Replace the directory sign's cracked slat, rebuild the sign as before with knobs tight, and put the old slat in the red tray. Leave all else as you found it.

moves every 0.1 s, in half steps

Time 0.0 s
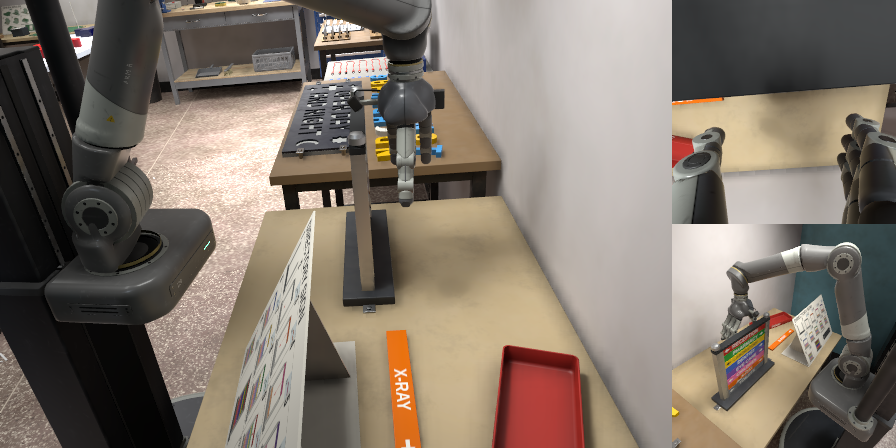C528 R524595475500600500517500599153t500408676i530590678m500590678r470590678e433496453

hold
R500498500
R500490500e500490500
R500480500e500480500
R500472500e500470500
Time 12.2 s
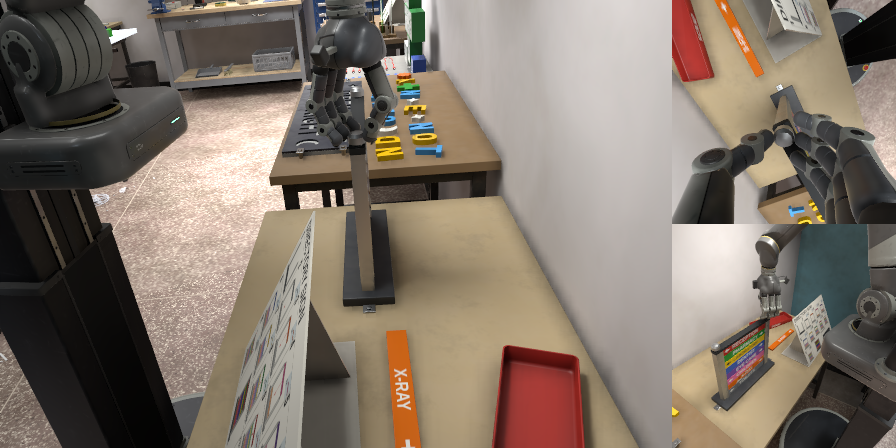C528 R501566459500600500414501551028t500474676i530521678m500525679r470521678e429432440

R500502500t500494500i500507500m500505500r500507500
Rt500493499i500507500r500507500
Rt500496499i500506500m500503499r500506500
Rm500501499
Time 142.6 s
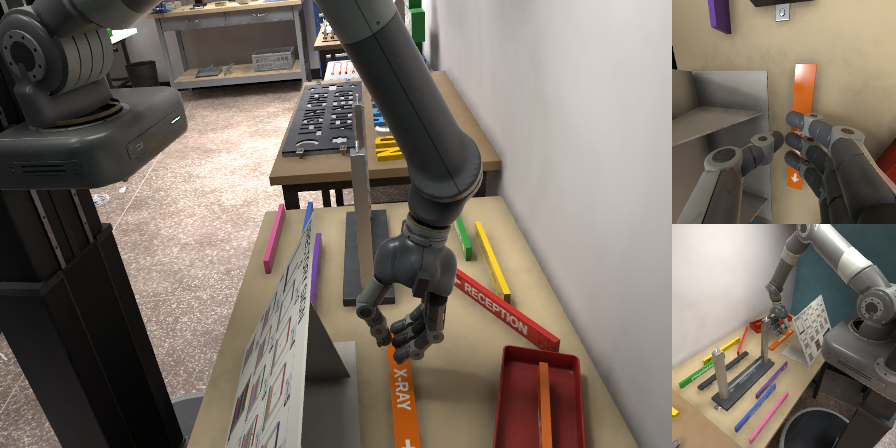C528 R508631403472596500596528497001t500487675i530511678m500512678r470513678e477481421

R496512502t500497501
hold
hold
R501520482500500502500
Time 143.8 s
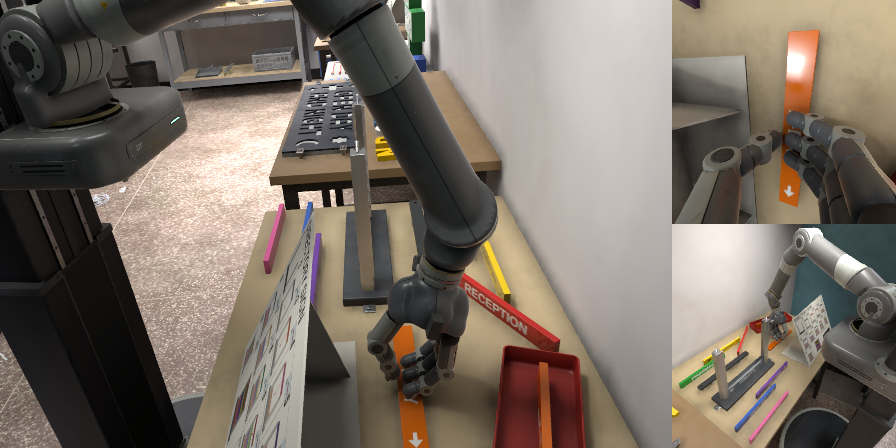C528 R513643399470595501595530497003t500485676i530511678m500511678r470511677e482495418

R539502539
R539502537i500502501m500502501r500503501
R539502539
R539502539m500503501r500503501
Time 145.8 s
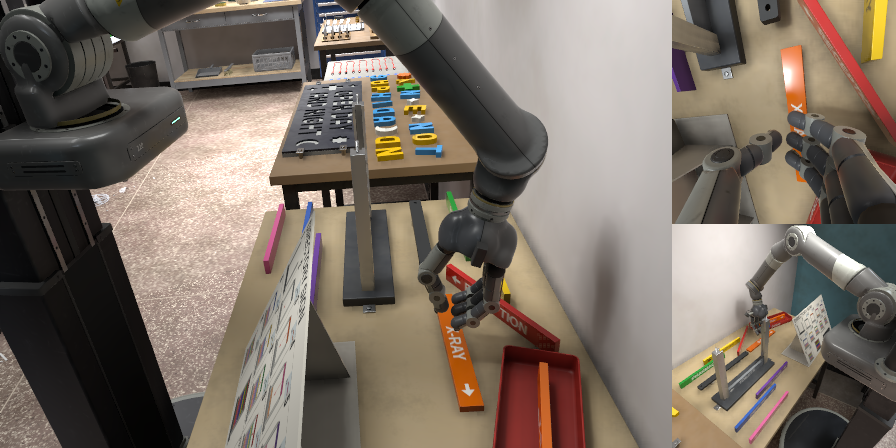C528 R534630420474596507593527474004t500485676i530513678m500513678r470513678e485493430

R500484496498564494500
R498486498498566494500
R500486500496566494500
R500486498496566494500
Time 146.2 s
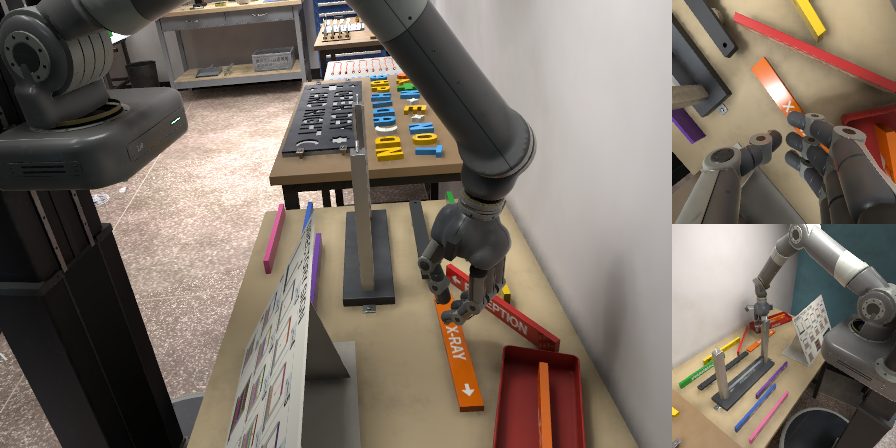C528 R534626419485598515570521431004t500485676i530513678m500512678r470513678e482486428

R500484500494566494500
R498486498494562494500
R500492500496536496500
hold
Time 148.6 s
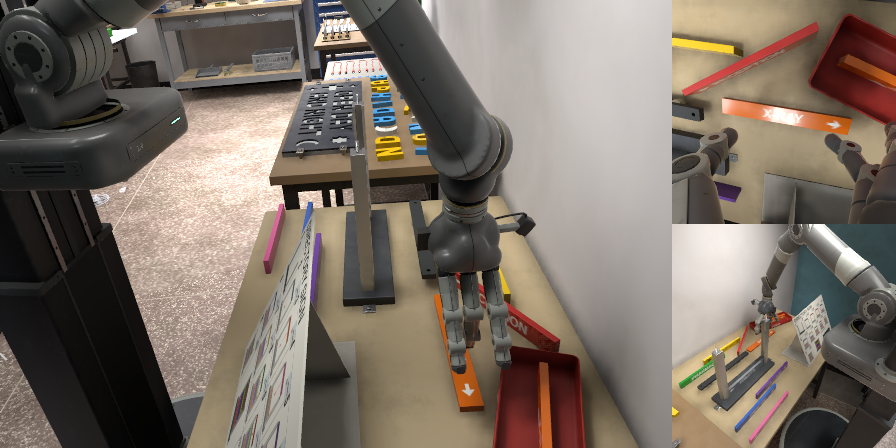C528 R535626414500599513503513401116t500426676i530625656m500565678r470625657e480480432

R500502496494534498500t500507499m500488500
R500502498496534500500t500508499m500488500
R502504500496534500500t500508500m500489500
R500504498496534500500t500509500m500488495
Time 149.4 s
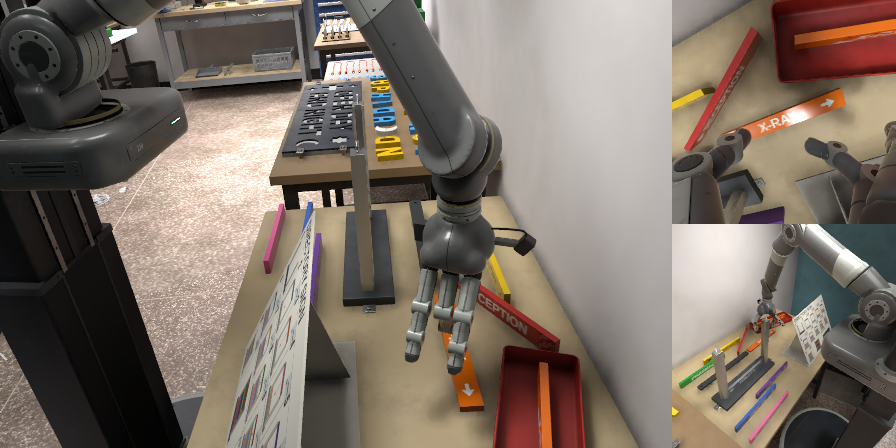C528 R535627413503600505451506413067t500445676i530625656m500535662r470625657e482481442

R500506500496532502500t500511495m500497496
R500506498496532502500t500512490m500499499
R500504498496534502500t500512486
R500504500496534502500t500512489i500500501m500497499
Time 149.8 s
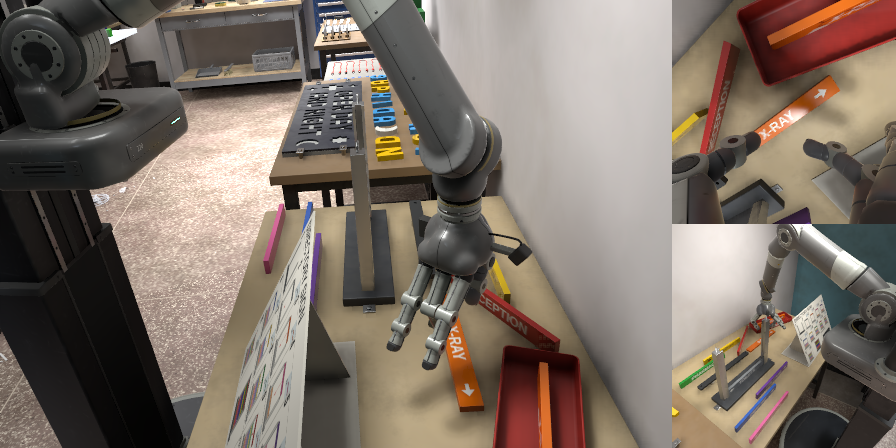C528 R535628413502600502430502428051t500460666i530625656m500534660r470625657e483483448

R500506500496534502500t500513497i500498502m500486495r500497502
R500506500498534502500t500499499i500500501m500501500r500500499
R502506500498534502500t500498496m500503501r500501499
R502506498496532504500t500499496m500504501r500502498
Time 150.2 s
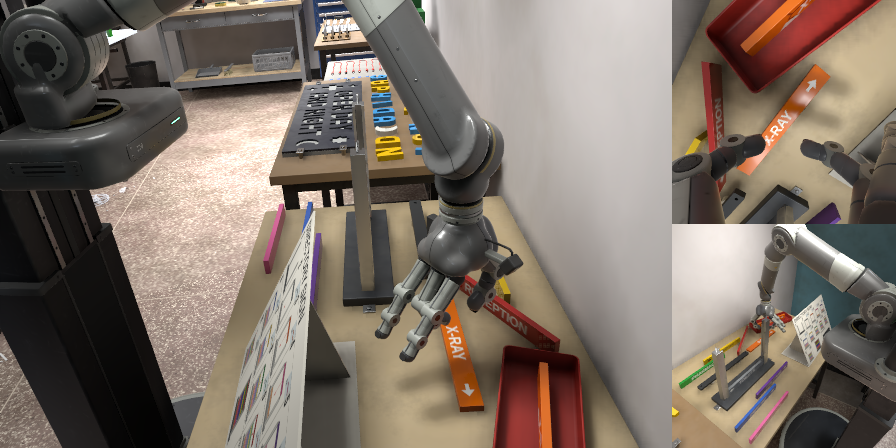C528 R535630412500600500414500449044t500465660i530625657m500531660r470624657e484487454

R502504500498532504500t500499497m500503501r500501499
R500506500498534504500t500500499
R500506498498534504500
R500504498498534504500
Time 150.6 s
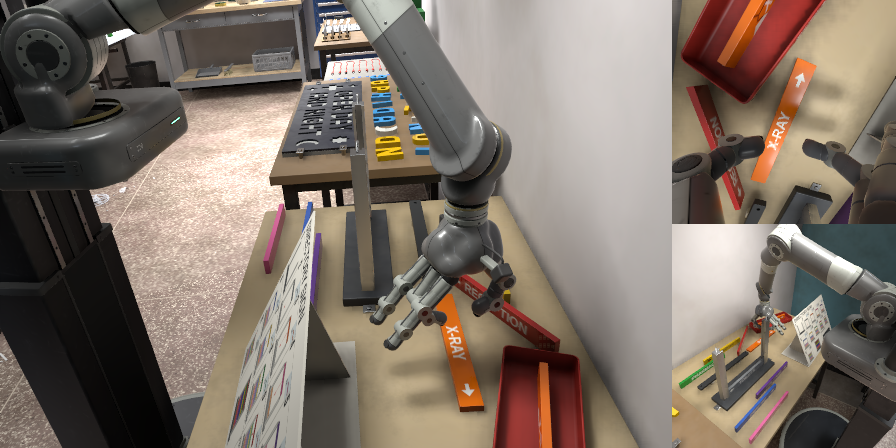C528 R536631412496600499404496474045t500465658i530625657m500533660r470624657e486491458

R500506500498534504500m500501500
R500506500498532504500
R500508498500530504500
R502514498500524502500
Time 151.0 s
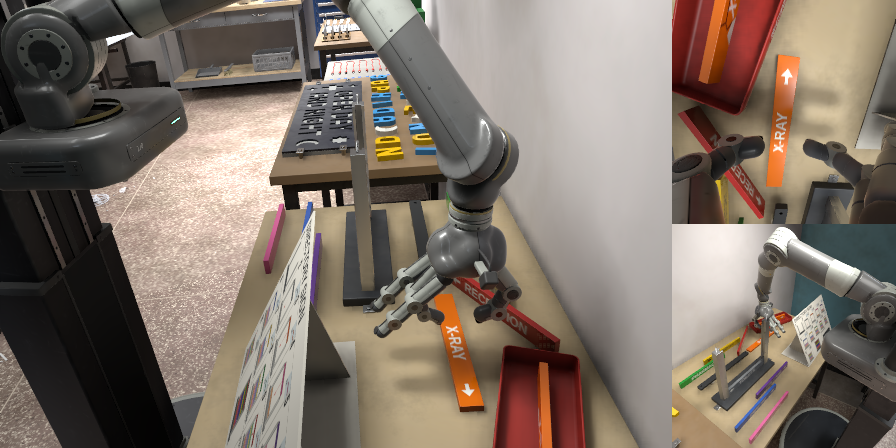C528 R536633412493600500400493498046t500465658i530625657m500533660r470624657e487496461

R500524498500516500500
R500532500
R500536498
R500524498500500500500
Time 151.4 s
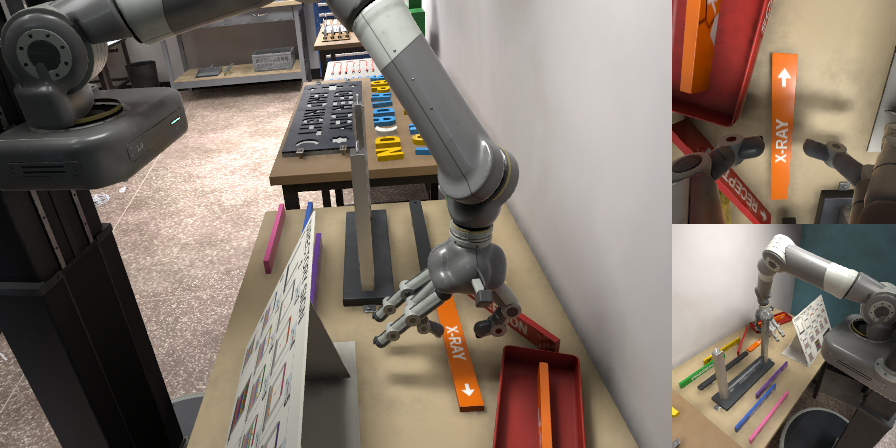C528 R536640412493600500400493503046t500465658i530625657m500533660r470624657e489501460

hold
hold
hold
R499520518
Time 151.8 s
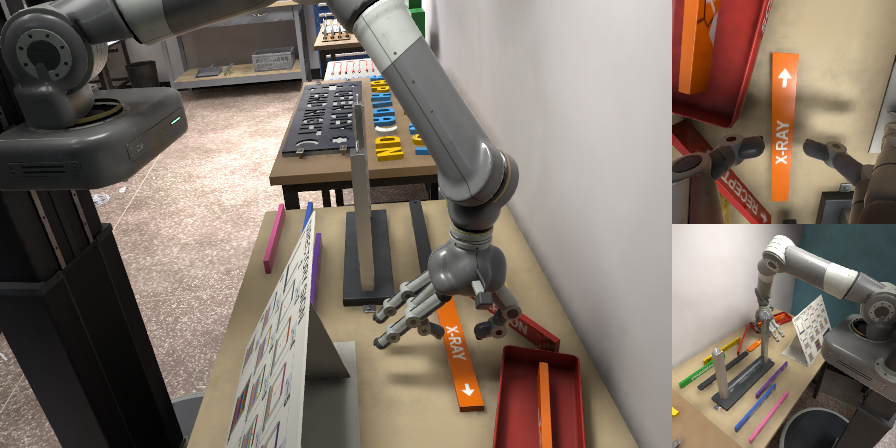C528 R536640412493600500400493503046t500465658i530625657m500533660r470624657e489502460

R498540534500498500500
R497544536
R498536526
R499532510500500500500
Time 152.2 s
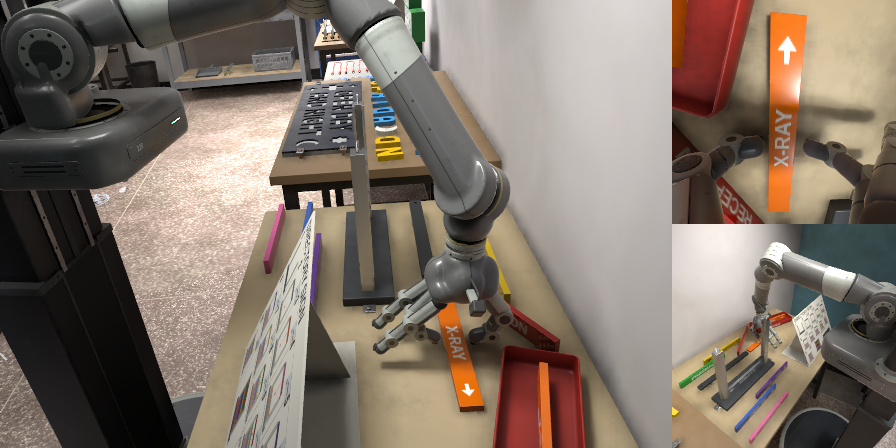C528 R535649419493600500400493502046t500465658i530625657m500533660r470624657e489508463

R500526502t500502500m500496500
R500516500t500503500m500495500
Rt500506501m500495500
R496506500500500502500t500505501m500495500
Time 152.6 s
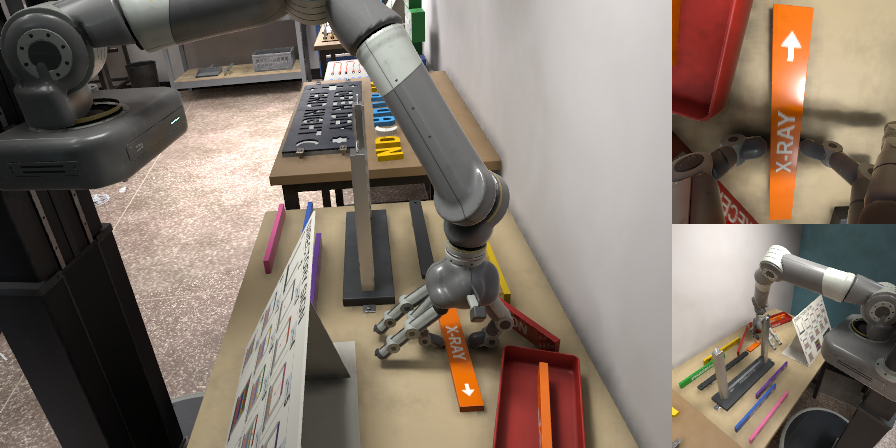C528 R536651419494600500400494502039t500467657i530625657m500529660r470624657e490510463

Rm500495500
Rt500503501m500495500
Rm500499500
Rt500499500i500499501m500498499r500499501
Rt500501499i500496504m500495497r500497503
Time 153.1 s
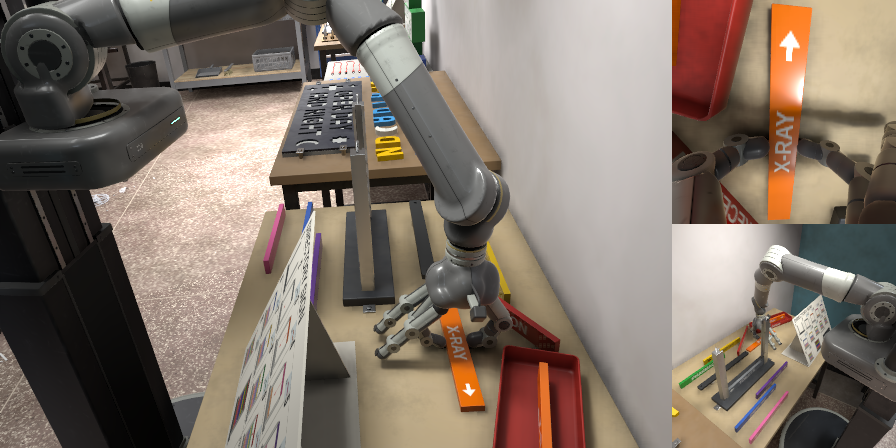C528 R536651419493600500400493502033t500470657i530624657m500526660r470624657e490510463

Ri500493506m500493497r500493506
R496504500t500503500i500492507r500492506
R496496500i500490508r500492506
R496486500i500492506r500492506
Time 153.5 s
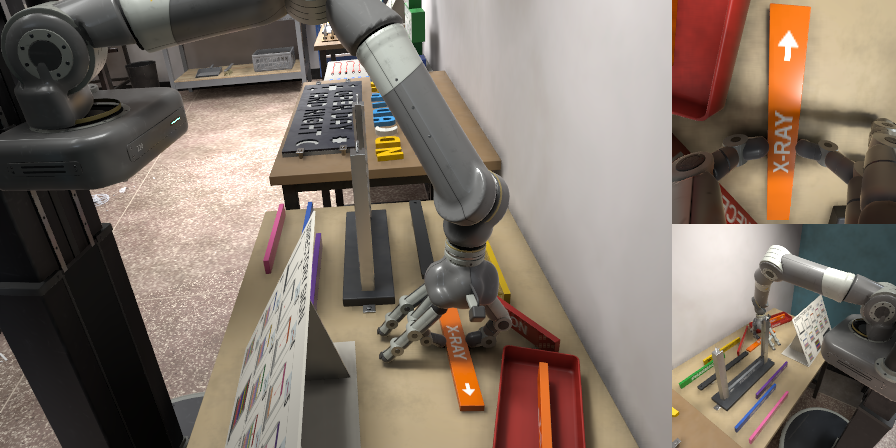C528 R535651419493600500400493502031t500470657i530614666m500524659r470616664e490510463

R498478500t500505499r500492505
R500470500500498500500i500496503m500494499r500492505
R500450500500494500500i500497502r500492505
R500424500500486500500r500492504
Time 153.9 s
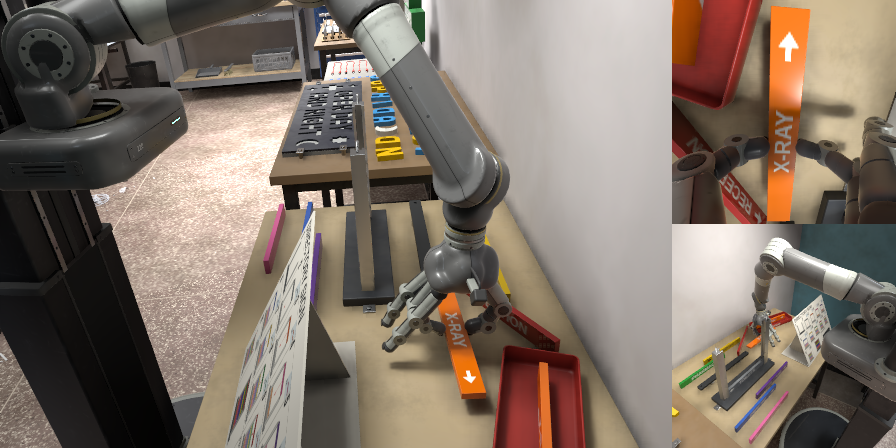C528 R535642419493600500400493498030t500471657i530608670m500524660r470606670e488504464

R500402500500466500500r500493504
R500388500500446502500m500493497r500493504
R500382500500436502500
R500380500500434500500i500499500r500495503
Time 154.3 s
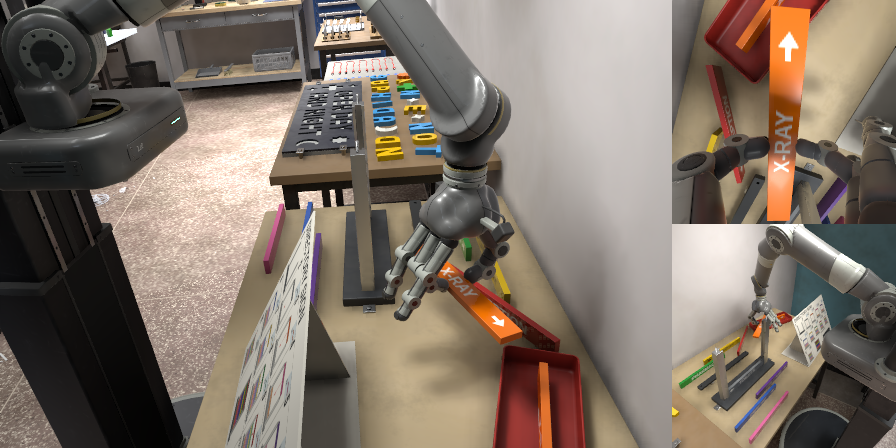C528 R535617419494600497409494458030t500471657i530608670m500524660r470599674e482484465

R500380502500434500500r500495502
R500380502500432502500i500498501
R500382500500434502500i500495503r500498501
R500382500502434502500
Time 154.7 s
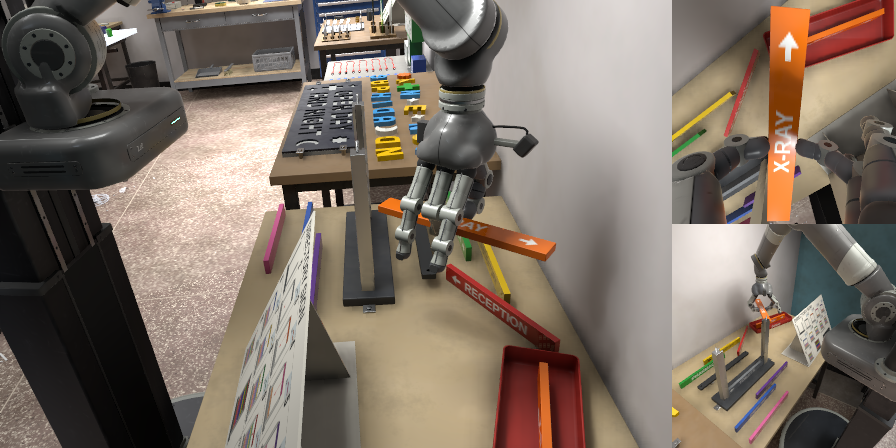C528 R535591419497600495441494419030t500471657i530604672m500524660r470595676e471464463

R496388504502434502500
R493396513500434502500
R488410529500434502500
R483426545502434502500
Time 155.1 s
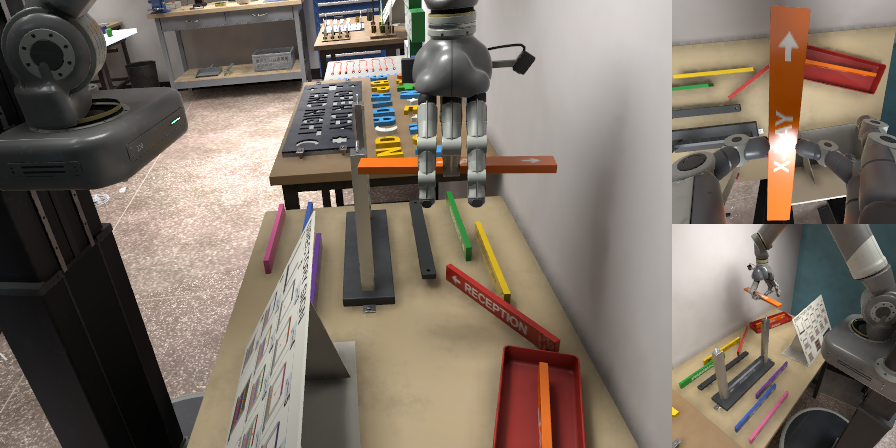C528 R534571422500600494482494402030t500471657i530602674m500524660r470595676e457449460

R476446558502434502500
R469462574502434502500
R462478591502434502500
R459490601500436502500
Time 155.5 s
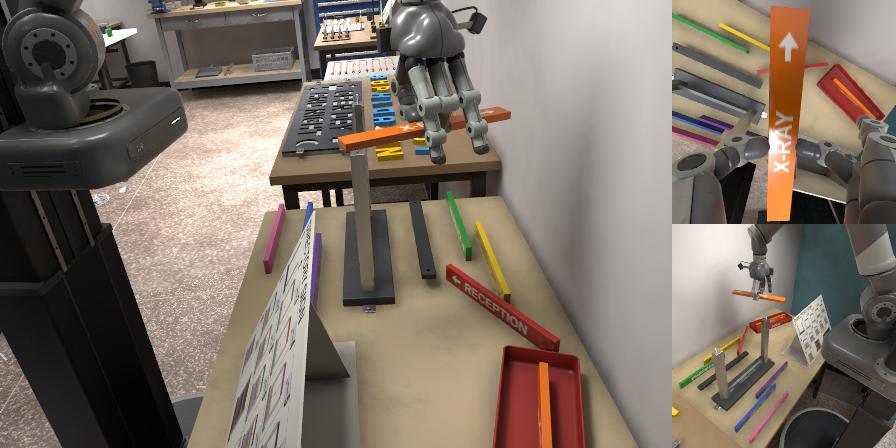C528 R526562441502600496539496408030t500471657i530602674m500524660r470595676e444440460

R455498605500436502500
R455500607502436502500
R453498608502436502500
R454498610502434502500
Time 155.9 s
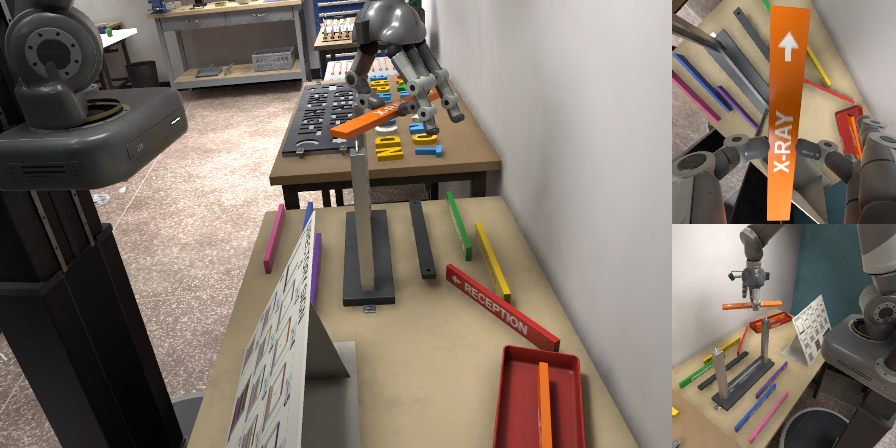C528 R516562465503600497579496438030t500471657i530602674m500524660r470595676e435435463

R454500610502434502500
R455500607500436502500
R455502605500436502500
R459508597502440502500
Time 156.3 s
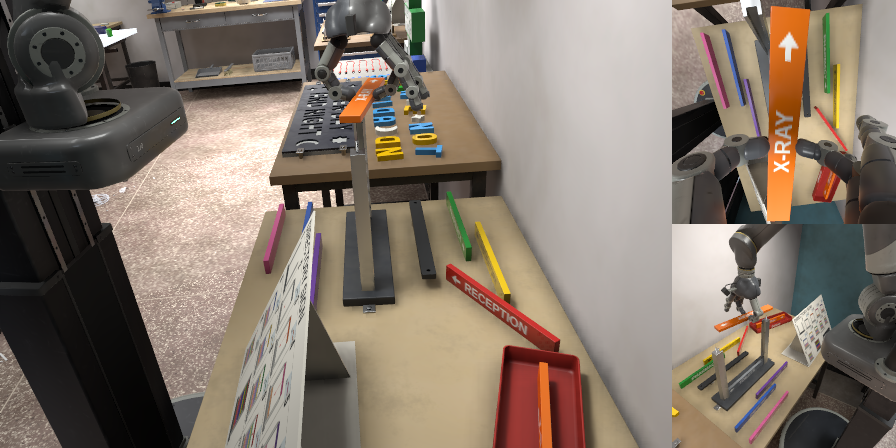C528 R506562489503600499599497484030t500471657i530602674m500524660r470595676e429433465

R472526564502460502500
R488538531502484502500
R497528508
hold
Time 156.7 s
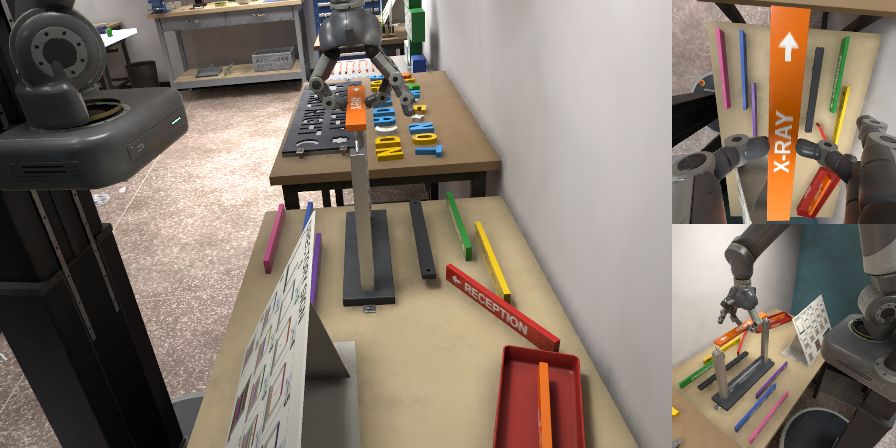C528 R503568496502600500600498497030t500471657i530602674m500524660r470595676e431435468

hold
hold
R502518498502500500500t500505498i500499500
R504536498
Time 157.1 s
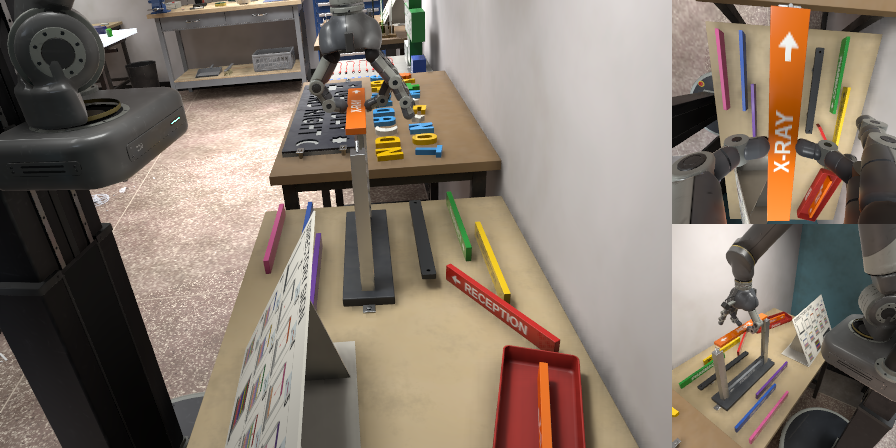C528 R503571495502600501600498497030t500471657i530601674m500524660r470595676e432435468

R502534498502500498500t500506498i500499500m500492497
R500524498t500504499i500499501m500494498
R498512498t500501499i500500501m500498499
R500504500500500500500t500499500i500501500m500501500
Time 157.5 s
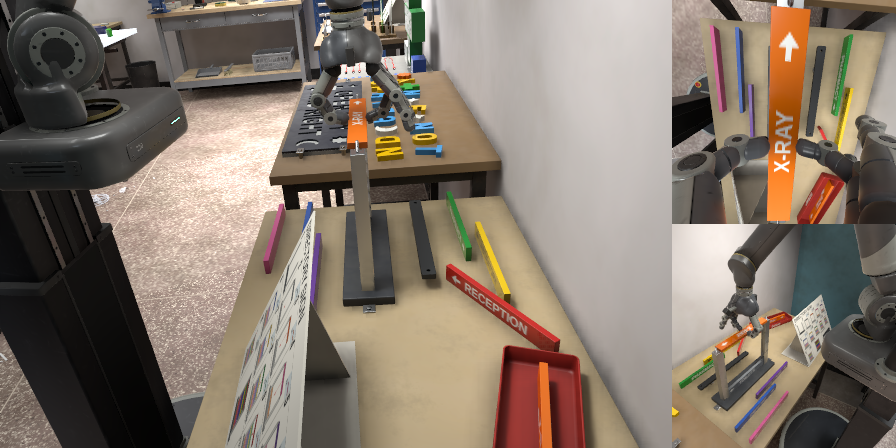C528 R503575495503600501600497497031t500471658i530601674m500525661r470595676e435437469

Rt500497500m500502500
Rt500496500m500503500
Rt500495500m500504500
Rt500491504i500510493m500513505r500514493
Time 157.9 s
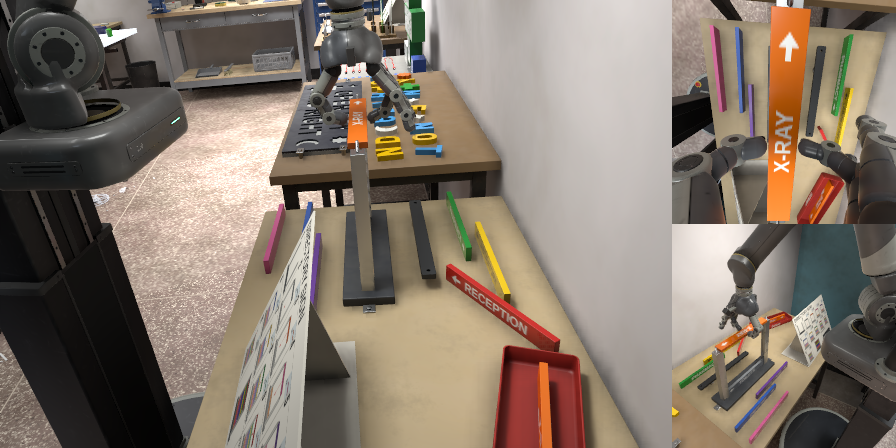C528 R503576495503600501600497497039t500467658i530601674m500528661r470595676e435437469

Rt500492505i500512492r500520489
Rt500495505i500513491m500509505r500523486
Ri500515489r500516489
Ri500512490r500511491
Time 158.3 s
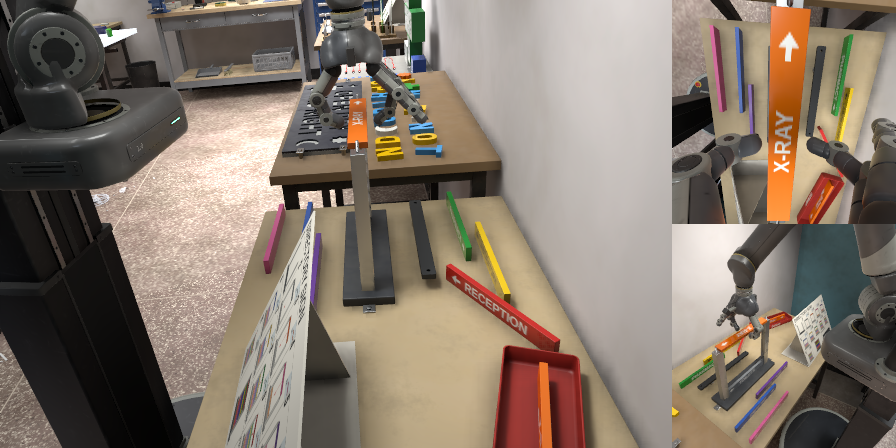C528 R503576495503600501600497497056t500460663i530618663m500539666r470619662e435437469

Ri500509493r500506494
Rr500503497
Rt500499500i500502498r500505496
Rr500505496
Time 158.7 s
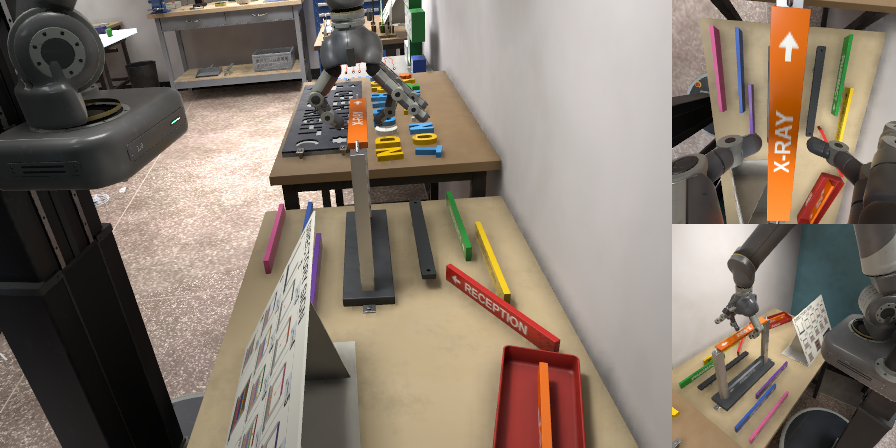C528 R503576495503600501600497497056t500460664i530623658m500539666r470622660e435437469

Rr500502498
Rt500492506i500498502m500506505r500495504
Rt500476513i500489507m500522511r500485511
Rt500464514i500478513m500539512r500482512
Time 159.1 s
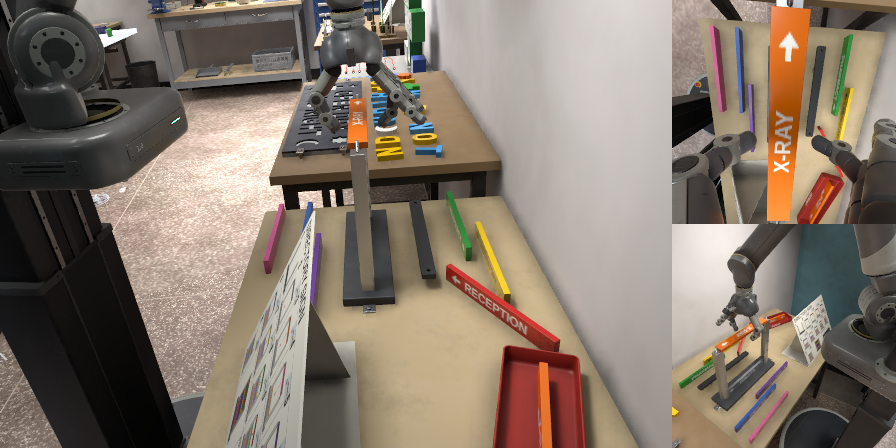C528 R503576495503600501600497497083t500447673i530614666m500553675r470611668e435437469

Rt500456507i500478513m500537508r500478512
Ri500481510m500530501r500488506
hold
Rt500493498r500496501
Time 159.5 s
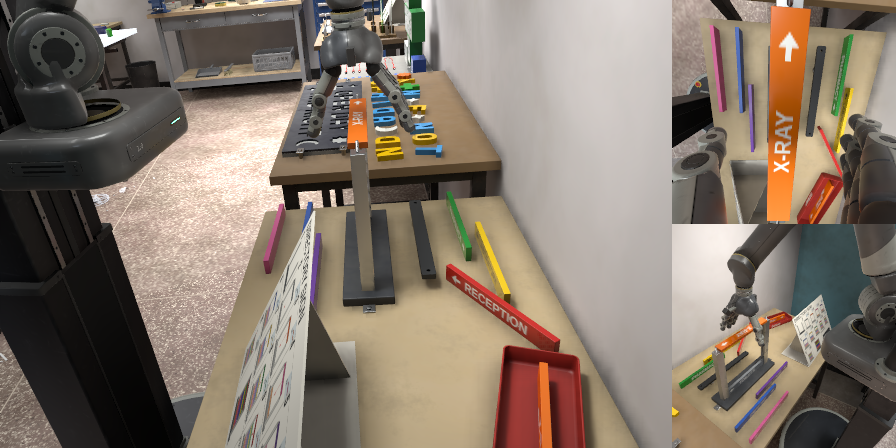C528 R503576495503600501600497497153t500409677i530592678m500589678r470594677e435437469

hold
R500494500t500503499i500495500m500496500r500493501
R500464500t500511500i500487500m500488500r500487500
R500432500t500511500
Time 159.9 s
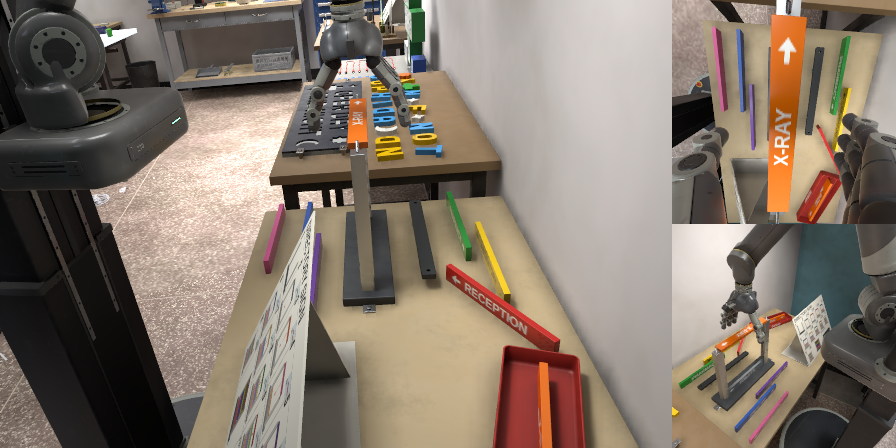C528 R504570495503600501600497497144t500415677i530582679m500582679r470582679e434436469

R498420498t500510499i500489499m500490499r500490499
R498428498t500508499i500489499m500489499r500490499
R500458500t500507500i500488500m500489500r500489500
Rt500506500i500488500m500488500r500488500
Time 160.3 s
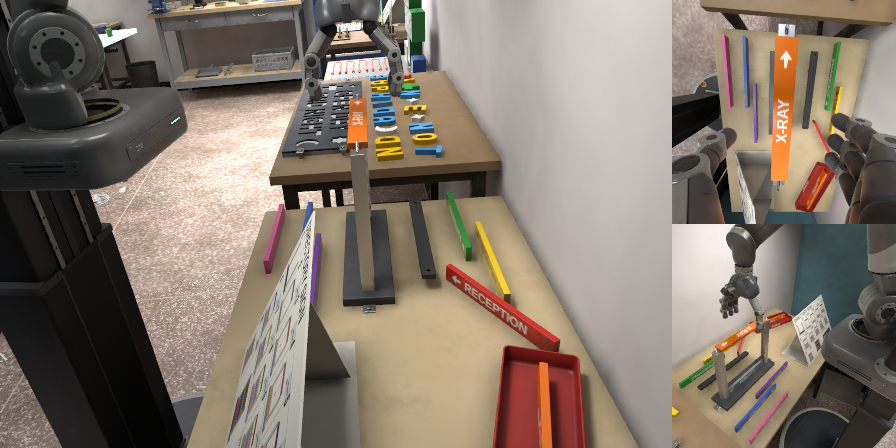C528 R503558495504600502600497497124t500424676i530570678m500570678r470571678e425432465

Rt500507500i500487500m500487500r500488500
Rt500507499i500488500m500488500r500488500
R500500500t500508499i500487500m500488500r500488500
Rt500509499i500487500m500488500r500488500
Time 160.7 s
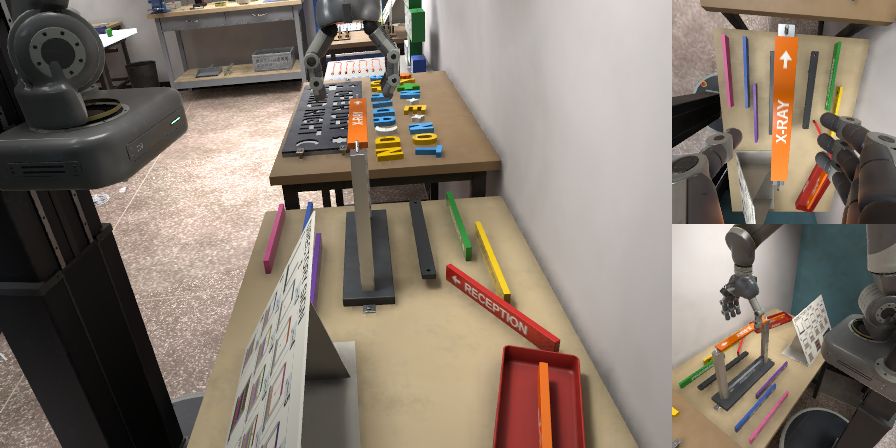C528 R503558495503600501600497497099t500432676i530554678m500555678r470556678e426432465

Rt500510500i500488500m500488500r500488500
Rt500511500i500488500m500488500r500488500
Rt500511500i500488500m500488500r500488500 B496500500
Rt500511500i500488500m500488500r500488500 B486500500
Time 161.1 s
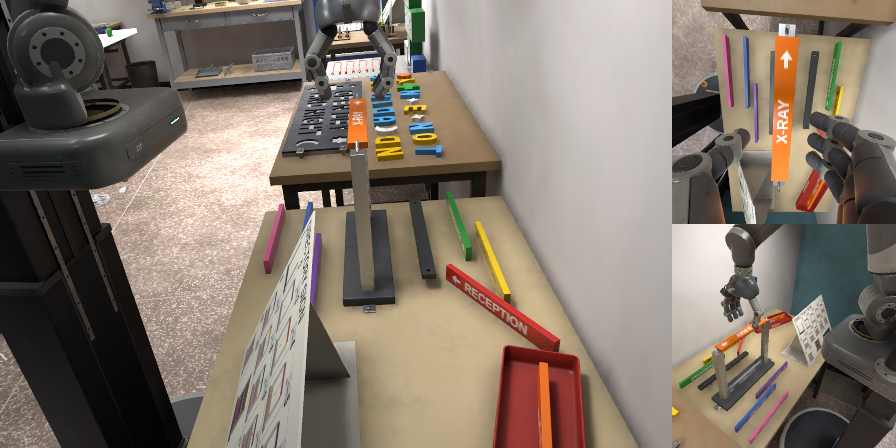C528 R502558495503600501600497497074t500444676i530540678m500541678r470542678e425432465

Rt500510500i500488500m500488500r500488500 B472500500
Rt500512500i500488500m500488500r500488500 B460500501
Rt500512500i500490500m500489500r500488500 B450500502
Rt500512500i500495500m500495500r500495500 B443500501
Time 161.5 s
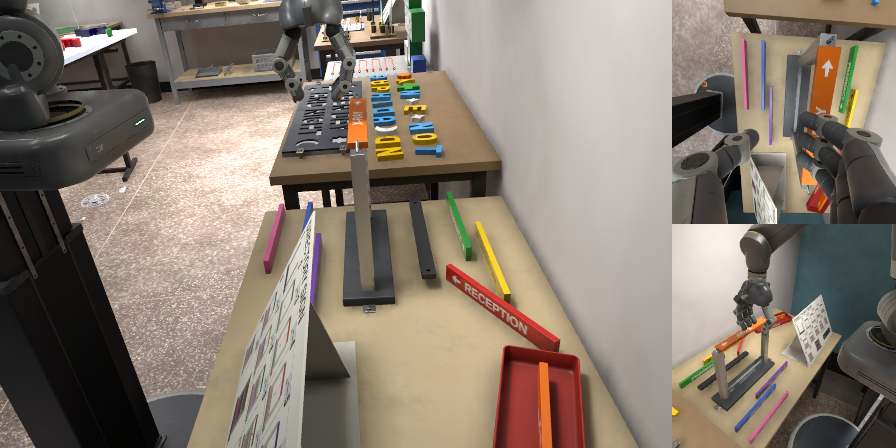C528 R483558499503600501600497497048t500456676i530527678m500527678r470528678e409432468

Rt500512500i500497500m500496500r500495500 B440500501
Rt500512500 B441500501
Rt500512500 B444500501
Rt500501500i500498500m500498500r500498500 B451500500
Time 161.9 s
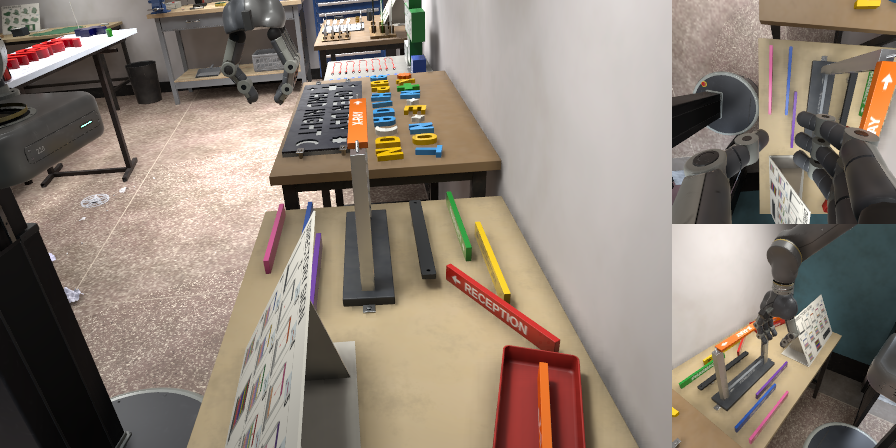C528 R458558503503600501600497497033t500469676i530525678m500525678r470525678e384432472

Rt500503499i500497499m500497499r500497499 B461500500
Rt500501500i500501500m500499500r500499500 B473500500
Rt500505500i500499500m500499500r500499500 B487500500
Rt500500501i500501500m500502500r500501500
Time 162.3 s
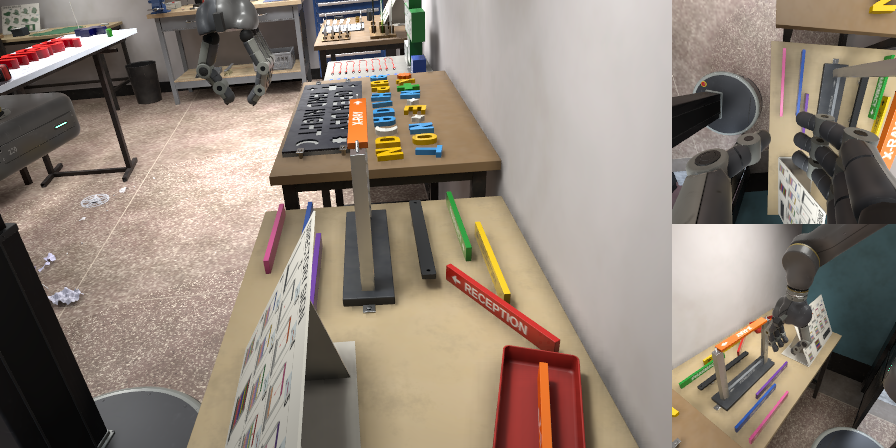C528 R448558505503600501600497497029t500471676i530524678m500523678r470523678e371432474

Rt500500501m500501500
Rt500502500i500501500r500501500
hold
hold
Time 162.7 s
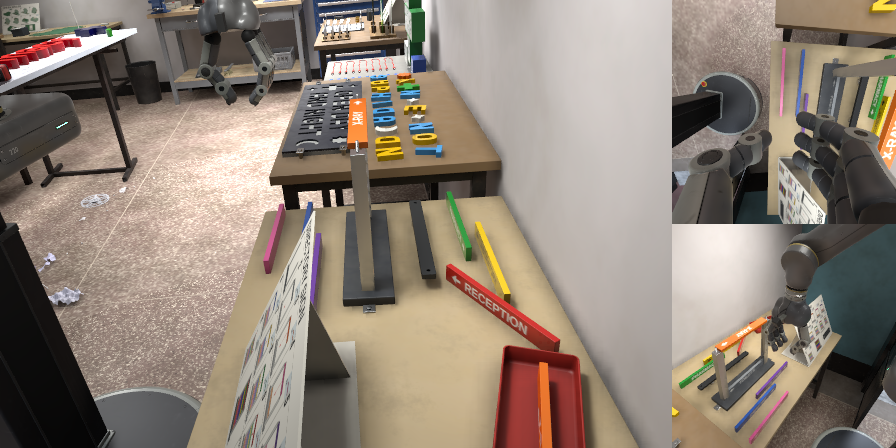C528 R449558505503600501600497497029t500472676i530524678m500524678r470524678e371432474

hold
R522498493513530487500
R541494487528558474500
R545492485538564473500
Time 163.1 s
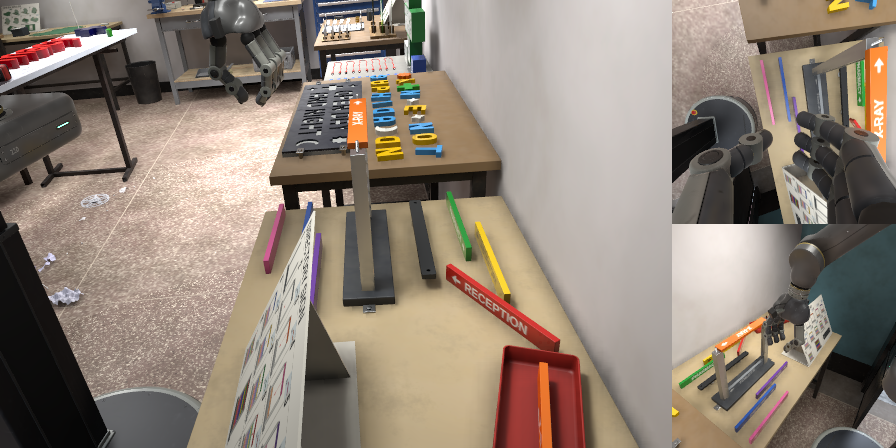C528 R455557503516598512594488469028t500473676i530524678m500524678r470524678e369431472

R545494485541562477500
R541496487539554481500
R529498488533540488500
R521498488530530492500
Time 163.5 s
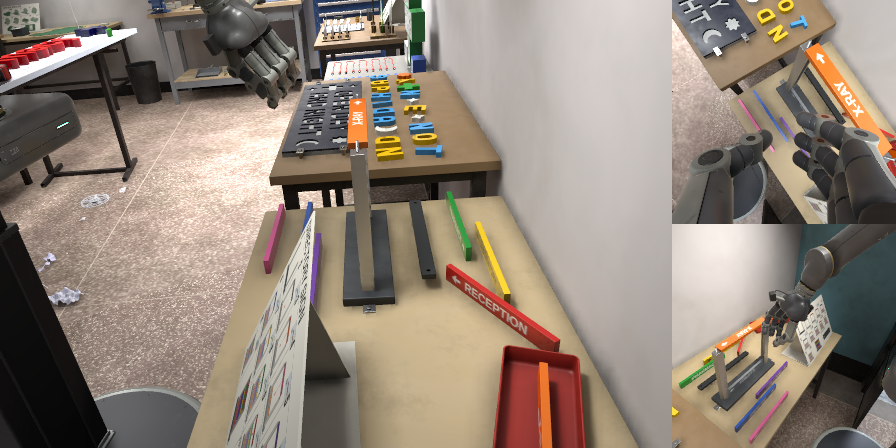C528 R463557501534590528575492435028t500473676i530524678m500524678r470524678e367430466

R522498492528526492500
R522500492528526494500
R520500493528526494500
R519502491530524496500
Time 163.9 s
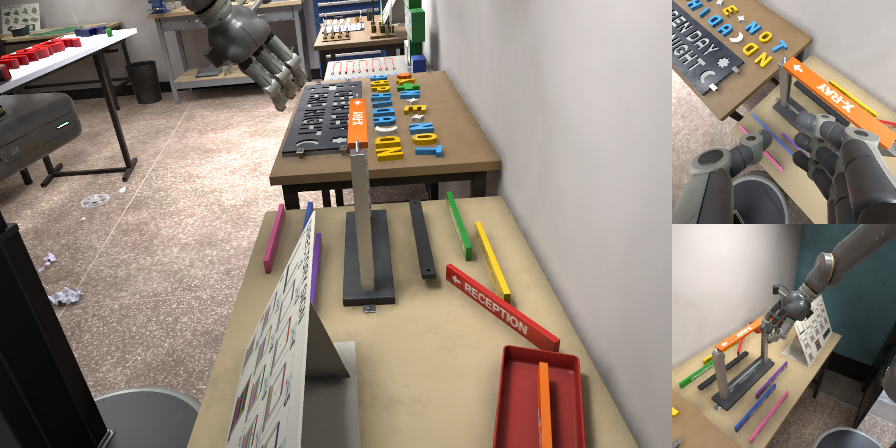C528 R467557500544581538561505421028t500473676i530524678m500524678r470524678e368430462

R519502491532522498500
R520502493532522500500
R520500495532520500500
R524504492542524501500
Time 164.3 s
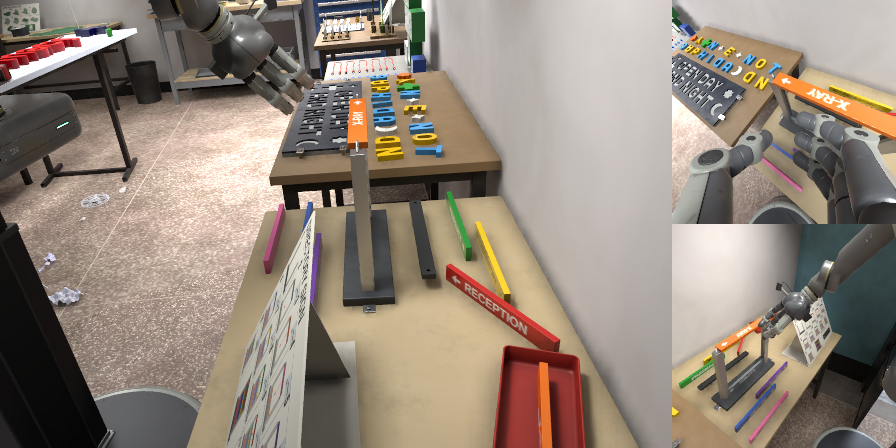C528 R471557499550572548549522416028t500473676i530524678m500524678r470524678e374431458

R531510490559530506500
R535514486567532509500e575538455
R533516486565530514500e577544449
R525516490559526514500
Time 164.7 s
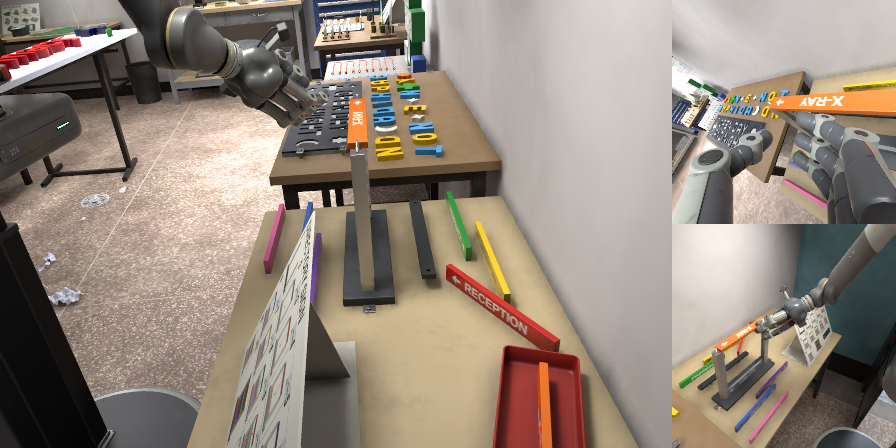C528 R479560497559548565524566429028t500473676i530524678m500524678r470524678e388439449

R520520493553526514500
R516522495547528515500
R512522499541532513500
R508522499537536509500
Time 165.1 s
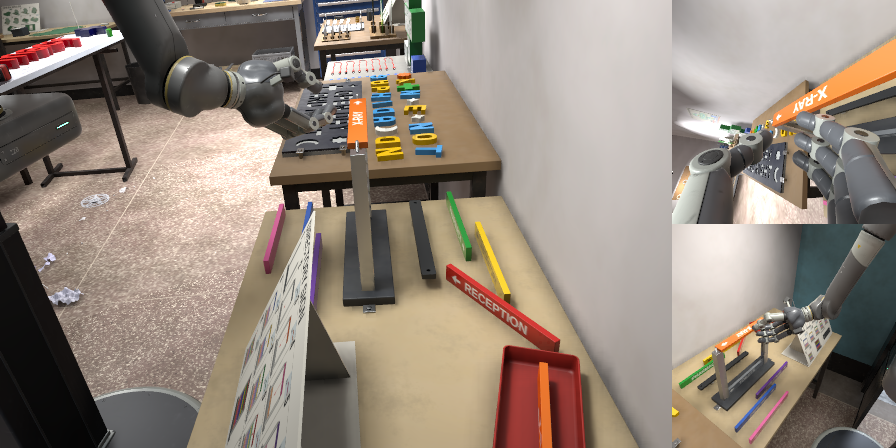C528 R483564496570532563502588453028t500473676i530524678m500524678r470524678e400448443

R508524501535540508500
R508526503532544504500
R508526503530546500500
R508524505526548498500
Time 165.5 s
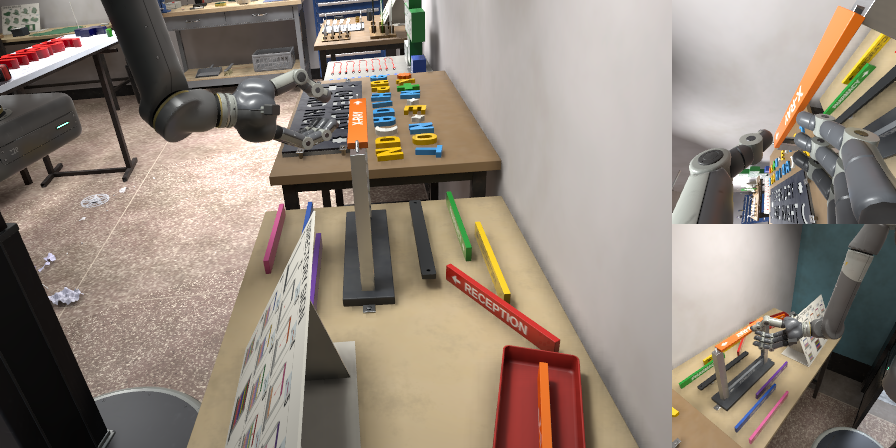C528 R486569495588521543488597478028t500473676i530524678m500524678r470524678e410457445

R508522505524548496500e554560526
R511520507520548493500e554564530
R512520505516546493500
R515518507512542493500
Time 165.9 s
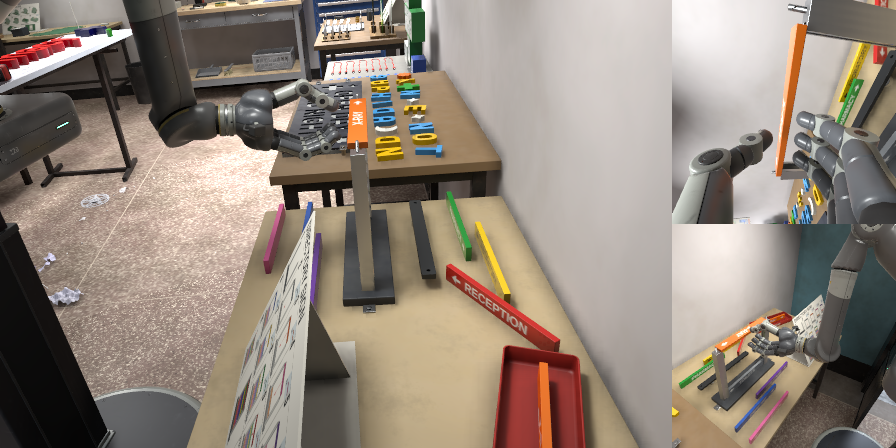C528 R489574495598513513487599496028t500473676i530524678m500524678r470524678e421470452

R515514509508540495500e530548550
R511510507504528498500e520536529
R504504506502512498500e511520511
hold
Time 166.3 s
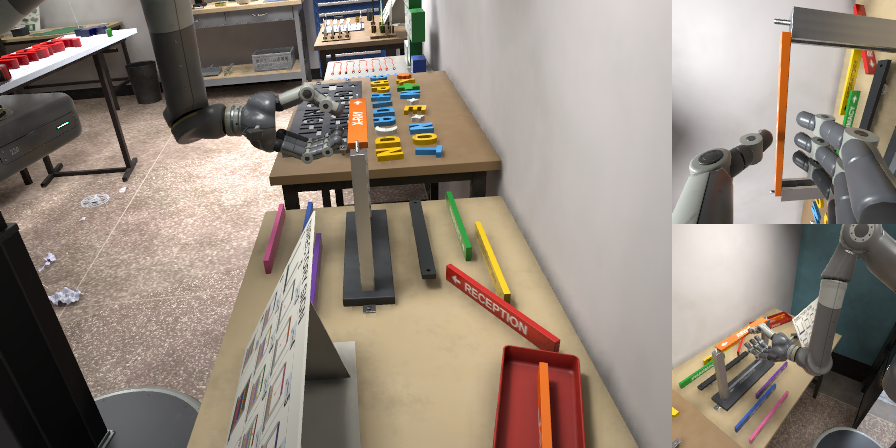C528 R490575496599511497489599500028t500473676i530524678m500524678r470524678e426477458

hold
R500500502500500500500
R512500499e503506488
R530498500e505514464
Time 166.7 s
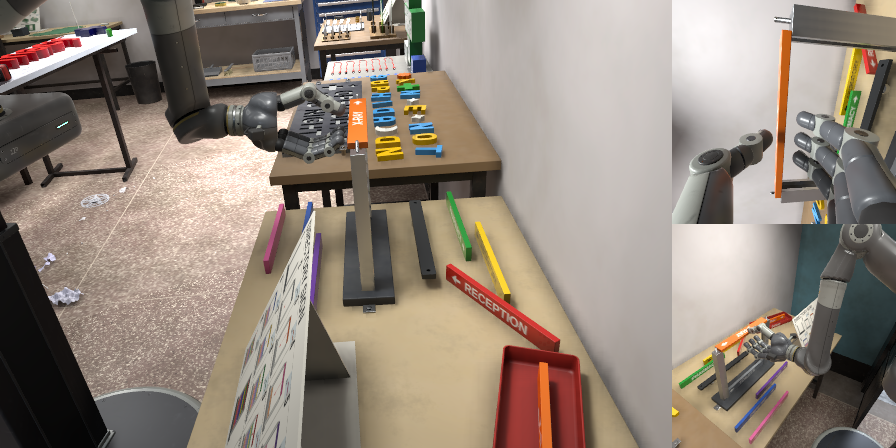C528 R492575496599511496489599500028t500473676i530524678m500524678r470524678e426478457

R542498499t500501500e507518459
R540500497t500509497i500497499m500496499r500496499e504514472
R526500500t500503500i500498500m500497500r500497500
R510498501t500510500i500490500m500489500r500489500
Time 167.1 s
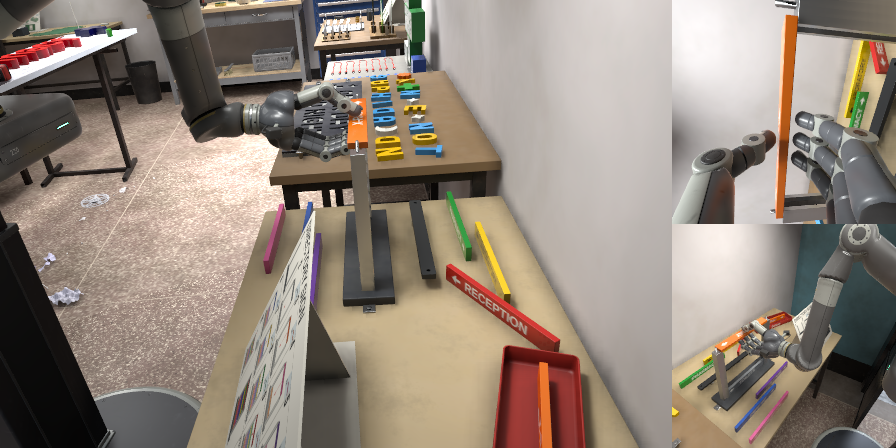C528 R499575496599511496489599500021t500477675i530523677m500521677r470521678e427481451

Rt500503501i500497501m500498501r500497501
Rt500512496i500494498m500494498r500494498
Rt500502500i500498500m500498500r500497500
R500500500i500496500m500496500r500496500
